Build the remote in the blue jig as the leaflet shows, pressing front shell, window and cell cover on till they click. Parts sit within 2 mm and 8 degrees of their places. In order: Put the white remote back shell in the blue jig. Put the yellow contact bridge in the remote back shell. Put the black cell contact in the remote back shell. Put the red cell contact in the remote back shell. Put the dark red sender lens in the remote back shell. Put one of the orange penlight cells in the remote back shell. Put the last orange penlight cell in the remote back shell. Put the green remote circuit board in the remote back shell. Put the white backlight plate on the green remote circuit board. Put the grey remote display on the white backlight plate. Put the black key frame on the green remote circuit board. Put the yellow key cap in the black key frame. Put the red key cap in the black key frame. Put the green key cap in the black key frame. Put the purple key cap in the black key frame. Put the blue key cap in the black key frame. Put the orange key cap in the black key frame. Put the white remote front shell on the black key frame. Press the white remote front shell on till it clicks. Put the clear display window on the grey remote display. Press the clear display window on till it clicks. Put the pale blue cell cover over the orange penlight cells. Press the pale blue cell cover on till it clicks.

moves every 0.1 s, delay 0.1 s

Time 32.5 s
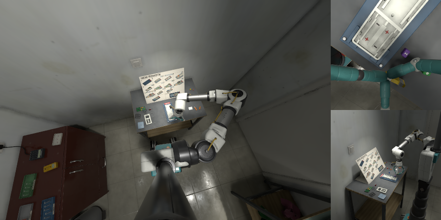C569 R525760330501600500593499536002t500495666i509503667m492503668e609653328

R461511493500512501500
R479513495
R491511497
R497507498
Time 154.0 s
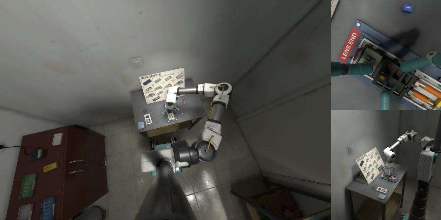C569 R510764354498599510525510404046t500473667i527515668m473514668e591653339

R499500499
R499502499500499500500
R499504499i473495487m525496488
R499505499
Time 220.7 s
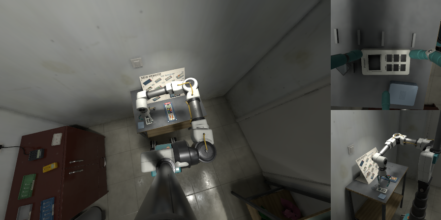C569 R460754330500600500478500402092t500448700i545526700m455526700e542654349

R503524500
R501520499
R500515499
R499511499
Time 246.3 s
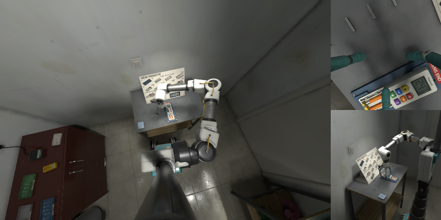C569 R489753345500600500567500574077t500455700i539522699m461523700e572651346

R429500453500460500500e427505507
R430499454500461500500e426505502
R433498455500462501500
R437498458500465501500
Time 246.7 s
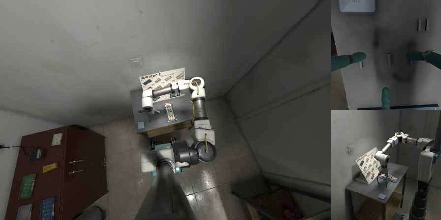C569 R467753331501600500528500596077t500455700i539522699m461523700e548652349

R446499464500470501500
R456499470500476500500
R468499478500482500500
R479499485500488500500
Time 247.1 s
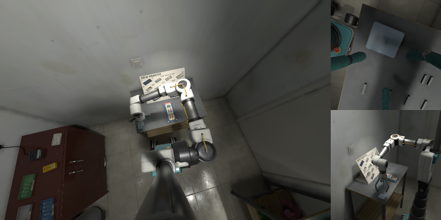C569 R449752319500600500493500600077t500455700i539522699m461523700e529653347

R488499491
hold
hold
R499500499
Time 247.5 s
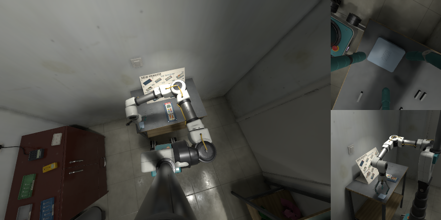C569 R444752315500600500483500598077t500455700i539522699m461523700e523654345

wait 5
R500500499
hold
hold
R497507498500499500500
R496514496
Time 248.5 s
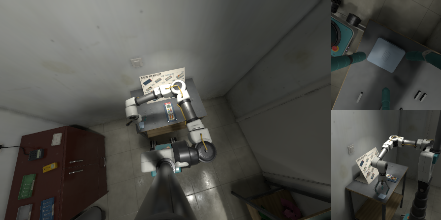C569 R444753315500600500483500598077t500455700i539522699m461523700e523654345

R494522495
R494524495
R496523496
R497520498
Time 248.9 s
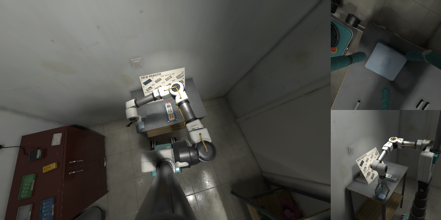C569 R442759314500600500482500598077t500455700i539522699m461523700e521658345

R499515499
R499511499
hold
hold
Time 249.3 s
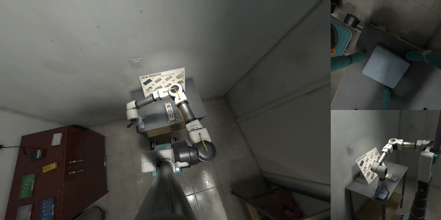C569 R442764314500600500482500598077t500455700i539522699m461523700e520661344

hold
hold
Rt500507500i494497500m506496500
hold
Ri495497500m505497500
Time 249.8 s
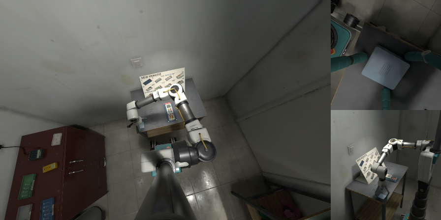C569 R442765314500600500482500598070t500459700i536521699m464521700e520662344

hold
Rt500503499i496498500m504498499
Rt500504499i494497500m505498499
Ri493496500m506497499
Rt500504500i492496499m507497499
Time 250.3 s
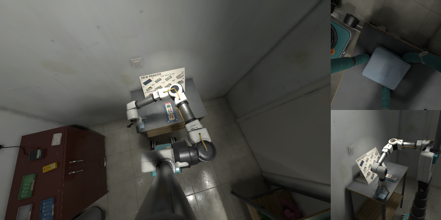C569 R442765314500600500482500598065t500462699i534520700m466519700e520662344

Ri491495498
Ri490495498m508496499
hold
hold
R500493498
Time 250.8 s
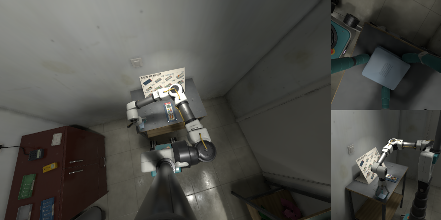C569 R442765314500600500482500598064t500462700i533519700m466519700e520662344

R500486498
R499478499
R502473500
R514471503
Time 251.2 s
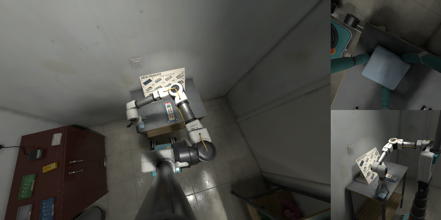C569 R442761314500600500482500598064t500462700i533519700m466519700e520660344

R531472508500499500500
R550479513
R565488517500498500500
R574495519500498500500e576485509
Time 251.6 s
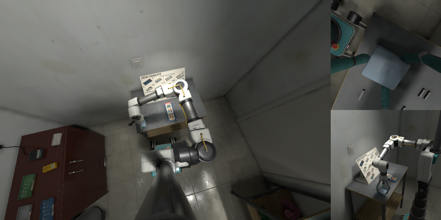C569 R450753316500600500481500598064t500462700i533519700m466519700e530654347

R577498520500497499500
R578498520
R578499520499498499500
R578499520499498499500
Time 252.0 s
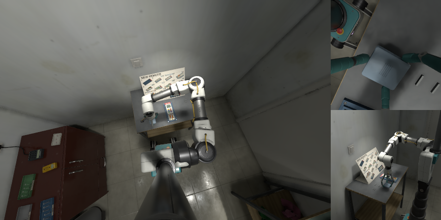C569 R474752323499600501478499598064t500462700i533519700m466519700e554649349

R577500520500498499500
R573499519500498499500e580494475
R567499517500498499500e572493473
R556501514500498499500e559494474
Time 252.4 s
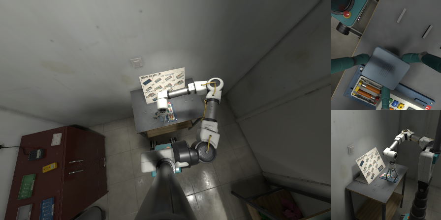C569 R498752330499600500476500597064t500462700i533519700m466519700e580648343

R544504510
R528506507
R514508503
R505507501
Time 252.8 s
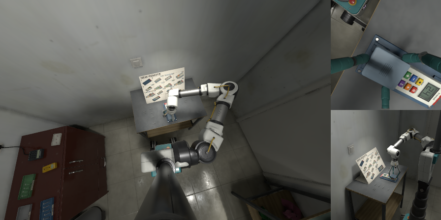C569 R514752334500600500475500597064t500462700i533519700m466519700e596646336

hold
hold
hold
hold
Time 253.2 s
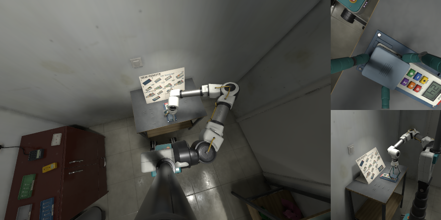C569 R515754334500600500475500597064t500462700i533519700m466519700e597647335

R499501498
R499503498501499500500
R499505498
R499505498
R499505499
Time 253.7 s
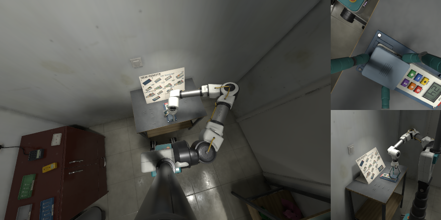C569 R515755334500600500474500597064t500462700i533519700m466519700e596648336

R499505500
R499505500
R499505500
R499505499
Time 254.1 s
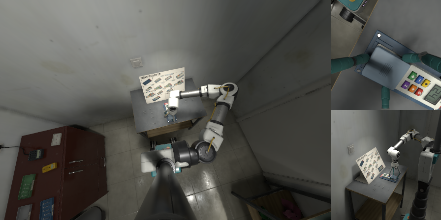C569 R515757334500600501474499597064t500462700i533519700m466519700e596649336

R499504499
hold
hold
hold
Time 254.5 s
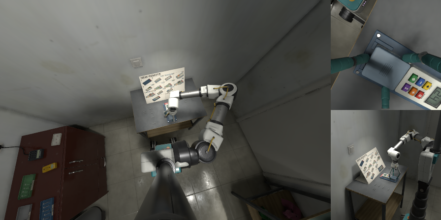C569 R515759335500600501474499597064t500462700i533519700m466519700e596650336

hold
hold
Rt500501500i499500500m501500500
R499498499t500501500i499500500
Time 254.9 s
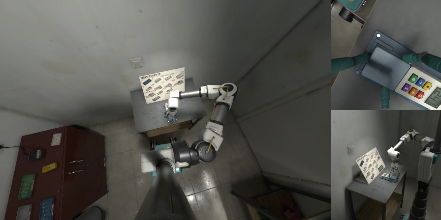C569 R515759335500600501474499597064t500462700i533519700m466519700e596650336

R499497499t500499500i500499500m501500500
R499495499i501500500m499500500
R499492499t500498500m499501500
R499489499t500498500i501501500m498501500
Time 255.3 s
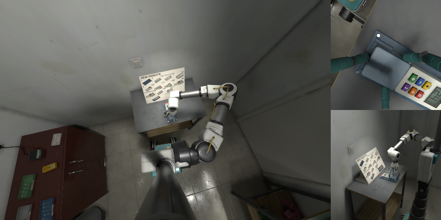C569 R515759335500600501474499597066t500461700i535519700m465519700e596650336

R499482499t500496500i503502500m497502500
R499478499t500494500i505503500m495503500
R499481499t500495500i505503500m496503500
Rt500496500i504503500m497503500
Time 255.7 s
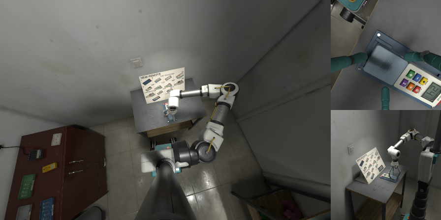C569 R515754335500600501474499597075t500456700i538521700m462521700e597647335

Rm498502500
hold
hold
hold
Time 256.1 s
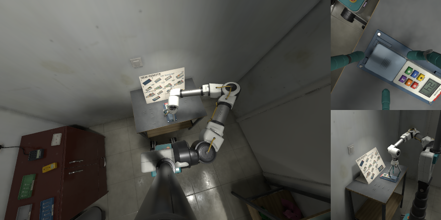C569 R515751335500600501474499597083t500452700i541524700m459524700e597646335

hold
hold
R503499503500495500500t500503500i497498500m503498500
R506499507500490500500t500505500i496497500m504497500
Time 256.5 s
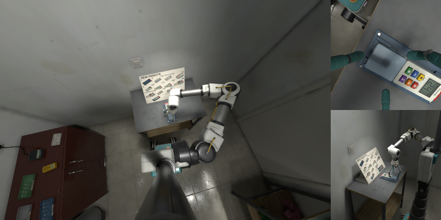C569 R515751335500600501474499597083t500452700i542524700m458524700e597646335

R508502510500486500500t500505500i496498500m504498500
R508505511499486500500t500513498i484491497m516491497
R505508508499490500500t500501500i499500500m501499500e505501497
R503510504500494500500i503502500e503504498
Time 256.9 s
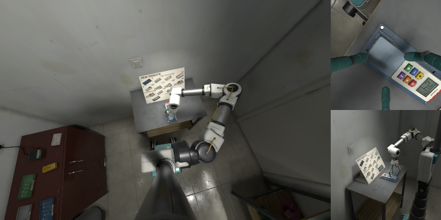C569 R517752337500600500462500593065t500461699i534519699m466519699e599646334

R500510501m493504501e500503500
R500510499
R499509499
R499509499
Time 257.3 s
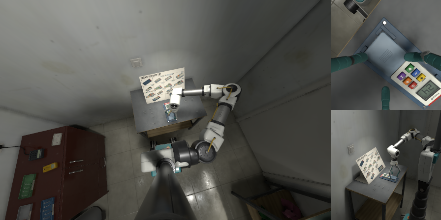C569 R518756339500600500457500590071t500458700i536521699m463521700e599648334

R499511498
R499513499
R499514499i501500501
R499515499i501500502
